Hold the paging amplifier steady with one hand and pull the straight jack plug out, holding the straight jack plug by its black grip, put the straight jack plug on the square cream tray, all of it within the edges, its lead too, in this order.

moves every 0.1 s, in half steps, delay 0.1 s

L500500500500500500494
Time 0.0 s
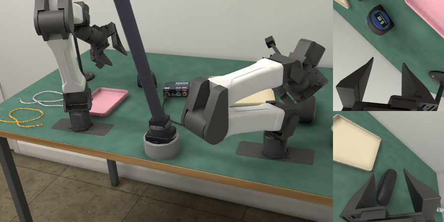C528 R582628532525556579579442517075 L447630604557563553419554523075

R497494505499494497500 L502498497
R492488512499486490500 L505496489496498502494
R482482519497472483500 L510494481495494504500
R468480530494454472500 L516492472491492506495
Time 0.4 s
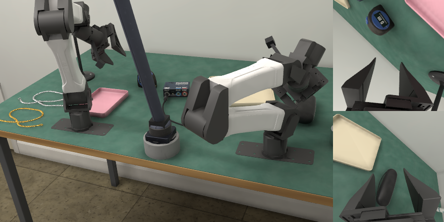C528 R581628532523557579579442518075 L447630604557563552419554523063

R452472543492432458500 L523488462489488509500
R439464553493410445500 L529490452487486513494
R428464562495392435500 L532492444485482516500
R420466567498378427500 L535494439483480518494
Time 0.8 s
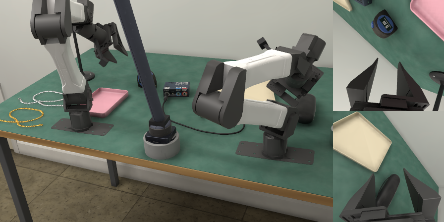C528 R575628536508561578566438542075 L451628601554566552417552522052

R416472569506372422500 L536496438485478519500
R415476571512366420500 L535498439485476519494
R413482570521364421500 L533502440487474520500
R413488567526364424500 L531506442490474519494
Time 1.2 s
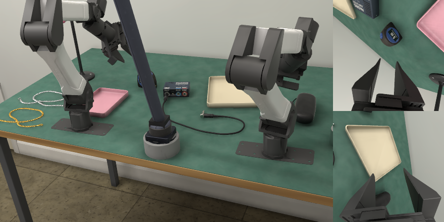C528 R563626544483565574518429568075 L459626593548571551413547517040

R411494561533362428500 L529508445491476521500
R411496559538362432500 L528510447494476520500
R412502557545362436500 L525514447497478519500
R410508556550362439500 L525520447500478522500
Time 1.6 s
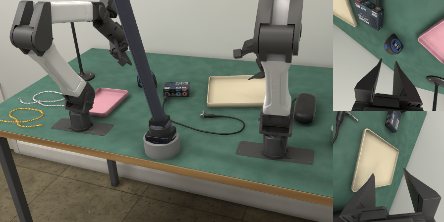C528 R551626552461568562460427555075 L465627585541576551409541512034

R410514556554362444500 L525524447503480521500
R410516556559362448500 L524532449505482522500
R410520556563362453500 L522538452506482523500
R413522555565364456500 L519544453508484524500
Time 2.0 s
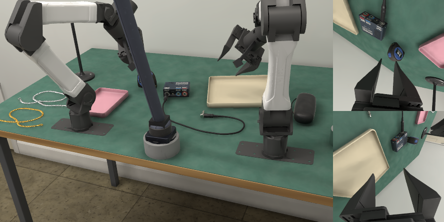C528 R538628562443568546423436499075 L473629576534578553406534511034

R410526556570364460500 L521548454511484524500
R410532556574364465500 L524546456516486520500
R408536556575366470500 L528540461522486514500
R406540558576368476500 L530534465525488509500
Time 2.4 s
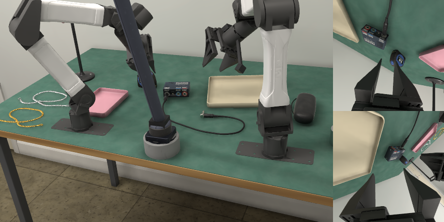C528 R526632570433568530431458441075 L478633568528578556404525512034

R413540555573376481500 L530530472527488506500
R419536550568388485500 L529526478527488503500
R433530540557406490500 L525520488524488499500
R447522530545426494500 L518516495520490499500
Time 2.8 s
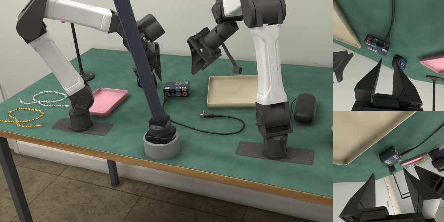C528 R516636576428567517462482409075 L482637563525574562403521514034

R462516518531446497500 L512512501
R476510511520464499500
hold
R490504501
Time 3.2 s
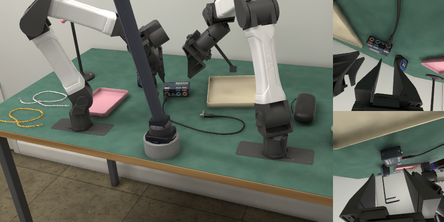C528 R511639580427567510485498401075 L484638562524571567403521513034

L499506504504496501497
R488508497 L498512506
R483518493499494502500 L499520512
R474534488499492502500 L503534517503500502500
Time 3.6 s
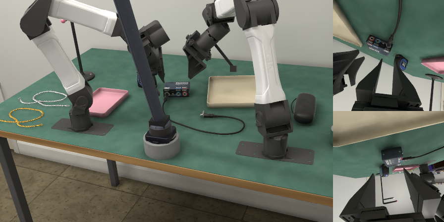C528 R511639580427567509488500401075 L484638562523570568403521512031

R464552481501488503500 L512552522505502503497
R458572477 L518566524
R456584476497490501500 L524572525503504502500
R457584481498494499500 L526568522
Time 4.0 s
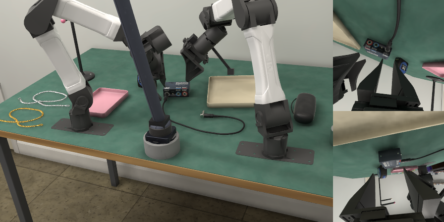C528 R507644577426567506492500400075 L485645565521570568402518512028

R460576495498500499500 L526560519
R467562502 L522550514500504493500
R474552507498506499500 L519542510
R483542508 L514536507499504494500
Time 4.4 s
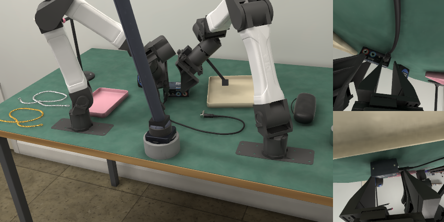C528 R502651575426567505493499400075 L487652567522569569402518513028

L513530506
hold
hold
hold
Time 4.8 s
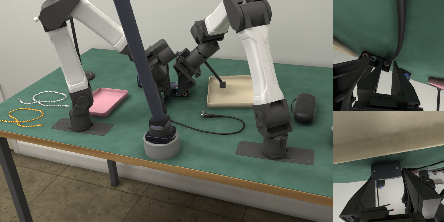C528 R501652577426567506492500400075 L488655567523569569403520513028

R499526494496502495470 L500512500497502501494
hold
hold
hold
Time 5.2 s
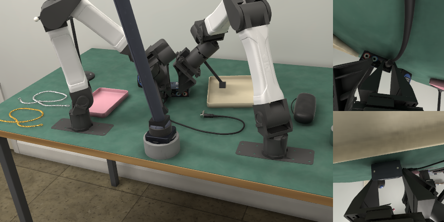C528 R501652577426566507491500400062 L489654568525568569403521514022

L496514499498502503478
hold
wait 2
R518538502496506488500 L488520478488506499500
R536554512497510479500 L481528456481512497500
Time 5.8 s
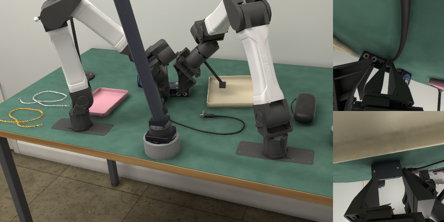C528 R501652577426567507491500400062 L489655568524569569403520514012

R554574516498514470500 L474538435470516495500
R571594520498518463500 L468550414460522495500
R580610524498522456500 L461560395452526497500
R592622532500526450500 L458568379447532501500
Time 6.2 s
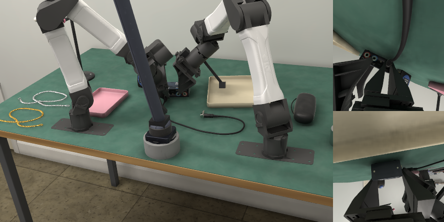C528 R502652577426567507490500400062 L489655566530568567405528515012

R596624537503526449500 L462570372445534500500
R597622538504526447500 L465568369445534500500
R597620542505528448500 L470566365448536499500
R598618548508528448500 L471564366449540497500
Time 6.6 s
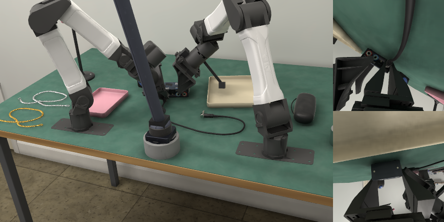C528 R502653577426567507490500401062 L489655564539565565409540514012

R592612546509526451500 L481548384461532498500
R586606545509524453500 L490532410472522496500
R579600540509522458500 L498514431483512496500
R572596536507518461500 L502496453492502494500
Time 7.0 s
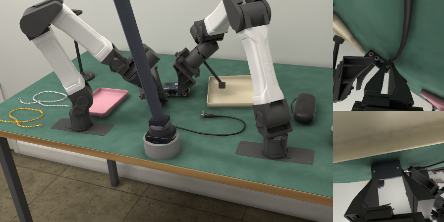C528 R502653577426567507490499401062 L489655558546565561413546516012

R563590527505516463500 L500484474502490494500
R558586521503514466500 L490478493509482497500
R556584520 L491476503
L493478510511484498500
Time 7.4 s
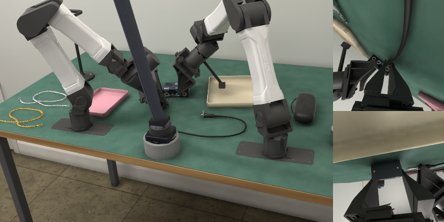C528 R502652577426567507490499400062 L488655553546564561413547515012

R558584521503514466500
L503478509
hold
hold
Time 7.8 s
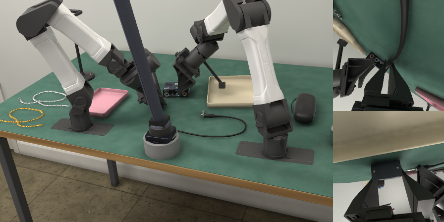C528 R502652577426567507490499400062 L487654554542563565412546513012

R531546511502508482500 L509478504
R509512504501502496513 L509476504
R503502502501500498500 L511472502502498494500
R500496500500500500500 L510468499
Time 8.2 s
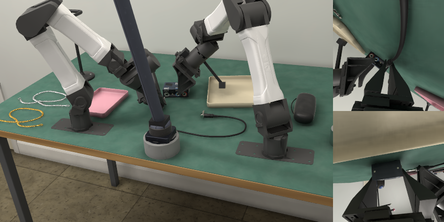C528 R502653578427568508489500401075 L487654554542563565412546513012

R498480499501498503500 L511464498
R504464501502498504500 L511462495501500496500
R512448501 L507462493
R520432499 L504460493
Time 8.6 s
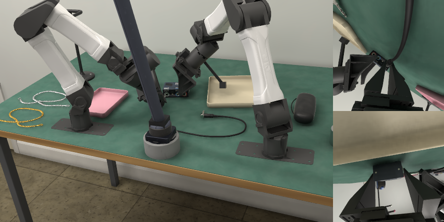C528 R502653577427568507490499401075 L487651554543563565412547513012

R530412494 L502462494
R538400487 L501462496
R544408462506500502500 L501464498
R550426435502500497500 L501464498
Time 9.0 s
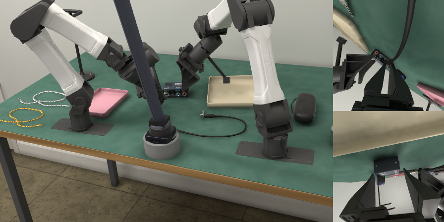C528 R507645576427568508489500401075 L487648553544563564413547514012

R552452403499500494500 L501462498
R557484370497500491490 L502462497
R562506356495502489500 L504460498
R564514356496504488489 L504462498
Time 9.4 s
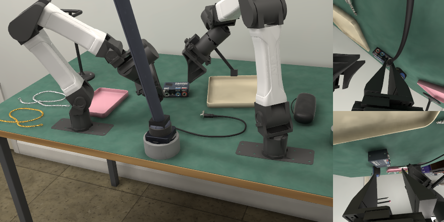C528 R513639563428568509489501401065 L487645552544563564412546514012

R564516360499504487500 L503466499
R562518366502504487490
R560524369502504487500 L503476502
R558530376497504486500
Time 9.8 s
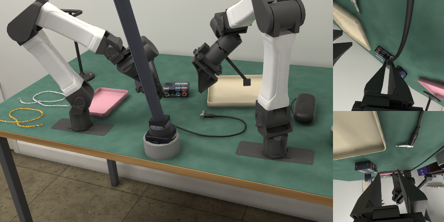C528 R519640547430571509488501401045 L487643552543564564412546513012

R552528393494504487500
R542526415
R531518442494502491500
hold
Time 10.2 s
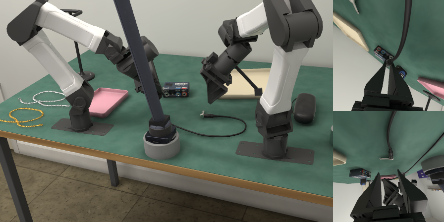C528 R525643533433574509487501401045 L486644552543564564412545513012

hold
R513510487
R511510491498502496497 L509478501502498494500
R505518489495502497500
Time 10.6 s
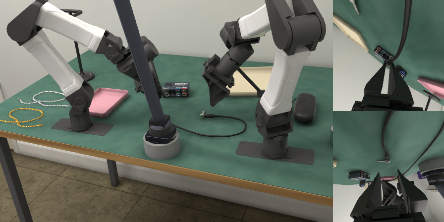C528 R526643531434574509487500401042 L486644552543564564412545513012

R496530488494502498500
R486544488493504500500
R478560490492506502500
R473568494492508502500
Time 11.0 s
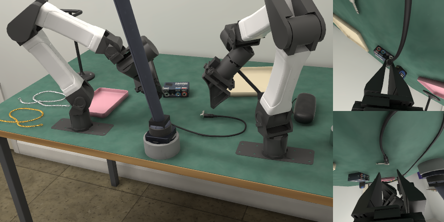C528 R525646529434574507487498401042 L486643552542564564412545513012

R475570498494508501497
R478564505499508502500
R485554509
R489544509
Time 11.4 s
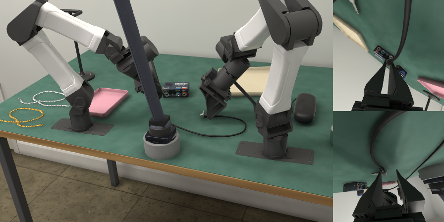C528 R522655528433574506485494401039 L486643552542564564412545513012

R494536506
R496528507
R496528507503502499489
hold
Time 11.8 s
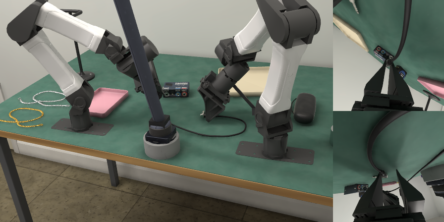C528 R522656528433574507482493402037 L486643552542564564412545513012

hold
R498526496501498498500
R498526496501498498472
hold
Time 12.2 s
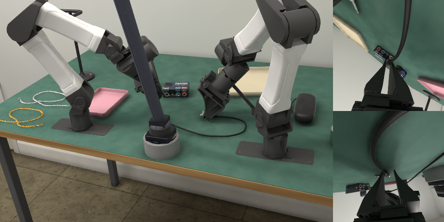C528 R521656530433574509481495402016 L486643552542564564412545513012

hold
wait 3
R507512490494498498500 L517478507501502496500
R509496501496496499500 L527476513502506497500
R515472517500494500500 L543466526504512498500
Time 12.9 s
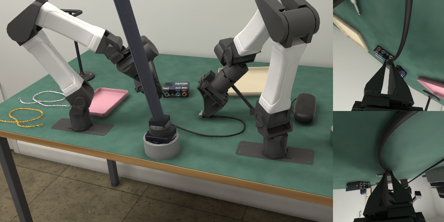C528 R521656531432573511482498402011 L486643552542564564412545513012

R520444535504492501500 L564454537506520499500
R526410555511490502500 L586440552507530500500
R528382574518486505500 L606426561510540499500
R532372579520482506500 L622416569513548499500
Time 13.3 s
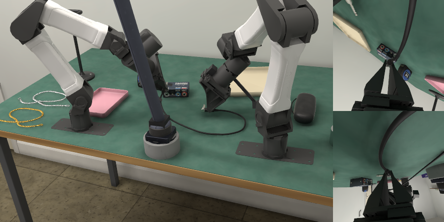C528 R524648538432572513483502401011 L492639558543564563411542518012

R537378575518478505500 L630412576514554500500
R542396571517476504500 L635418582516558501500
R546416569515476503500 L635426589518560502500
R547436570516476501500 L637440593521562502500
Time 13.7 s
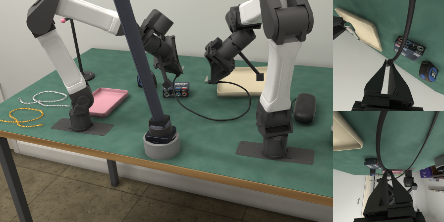C528 R529632551431570518488514402011 L507630570553562558415539535012

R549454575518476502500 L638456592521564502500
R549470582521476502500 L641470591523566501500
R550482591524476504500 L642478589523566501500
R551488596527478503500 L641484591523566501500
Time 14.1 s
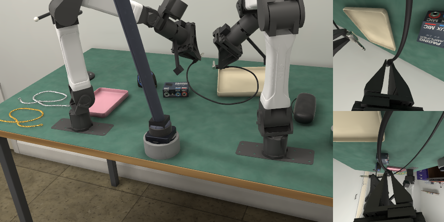C528 R536627561430569518495521402011 L521626581562561550423535553012

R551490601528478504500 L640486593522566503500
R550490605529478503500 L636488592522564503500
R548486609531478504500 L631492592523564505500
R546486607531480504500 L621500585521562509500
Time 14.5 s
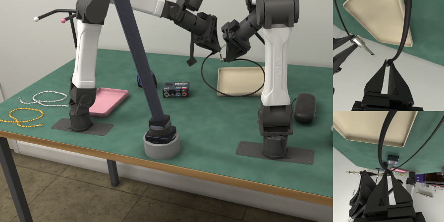C528 R543626574429567521501531405011 L540624595572557539438529573012

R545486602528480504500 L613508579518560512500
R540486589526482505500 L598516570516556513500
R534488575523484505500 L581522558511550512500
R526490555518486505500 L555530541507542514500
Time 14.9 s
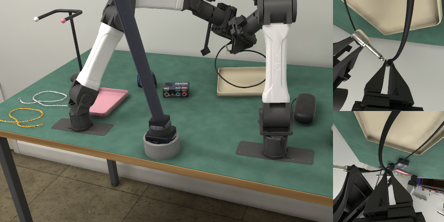C528 R550625589428565524507542410011 L558620608580552529456519588012

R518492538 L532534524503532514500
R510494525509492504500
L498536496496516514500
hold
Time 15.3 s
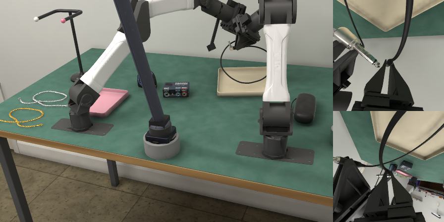C528 R553624594427563525511548413011 L565621613582553521467514593012

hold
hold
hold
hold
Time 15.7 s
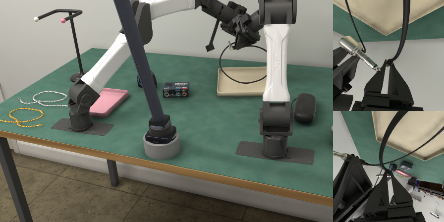C528 R553624594426563525512548413011 L564623612581556518469514594012

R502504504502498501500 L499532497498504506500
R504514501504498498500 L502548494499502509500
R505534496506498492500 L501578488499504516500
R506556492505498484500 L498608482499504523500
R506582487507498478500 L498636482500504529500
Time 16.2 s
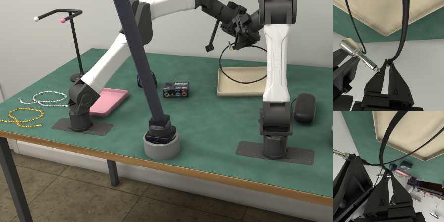C528 R553625594426563525513549414011 L564623611580557518470514594012

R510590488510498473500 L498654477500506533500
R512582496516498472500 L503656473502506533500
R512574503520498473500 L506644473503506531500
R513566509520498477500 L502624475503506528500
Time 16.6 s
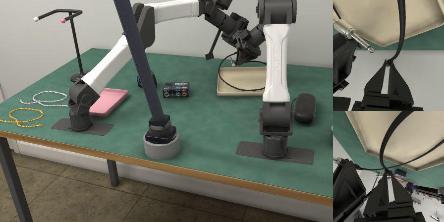C528 R553641589431569522516544412011 L565638609574565516470511595012

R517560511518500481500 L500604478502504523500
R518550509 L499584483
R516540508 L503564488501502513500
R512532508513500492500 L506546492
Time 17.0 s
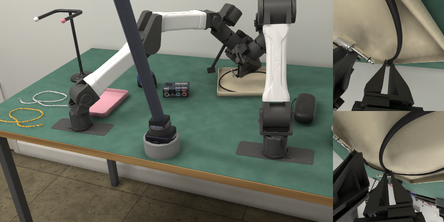C528 R555650588435573523519545412011 L565651606568572515471509595012

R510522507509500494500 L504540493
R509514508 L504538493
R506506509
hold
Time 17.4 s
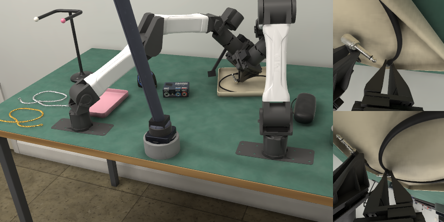C528 R556653588437573525519546414011 L565654606567573515470508595012

hold
R504504501502500497510 L501530491501502506510
R504498501502500497512 L499532490500502507512
R505486503504500498500 L496528492
